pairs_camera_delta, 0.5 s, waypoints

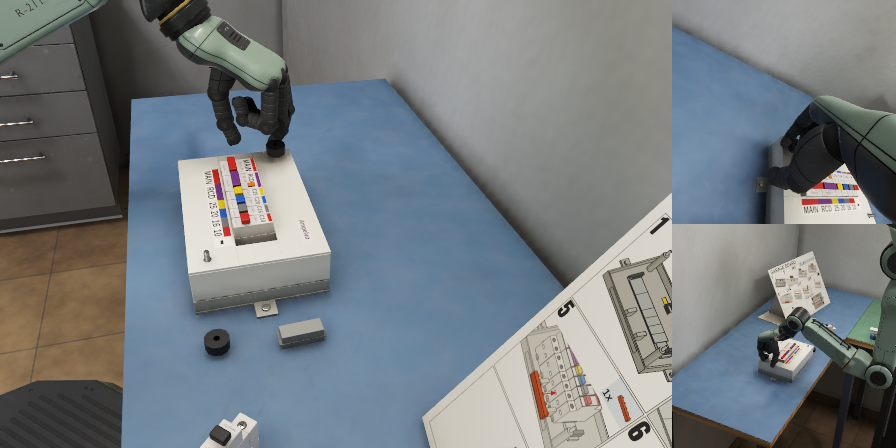R -112 -123 758, -3 79 61, 99 10 -8, 22, tips 20 26 149, 20 83 150, 8 52 89, -13 49 79. Base. Camera 451, 3 -79 -61

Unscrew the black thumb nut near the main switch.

position x=-10 y=+16 z=-21 rotation rx=-0.1 ry=+0.4 rz=+0.4 grip=+1 thumb thumb_x=+0 thumb_y=+0 thumb_z=+0 index index_x=-2 index_y=+3 index_z=+0 middle middle_x=+0 middle_y=+0 middle_z=+0 ring ring_x=+0 ring_y=+0 ring_z=+0 | base forward=+0 left=+0 turn_left=+0.0
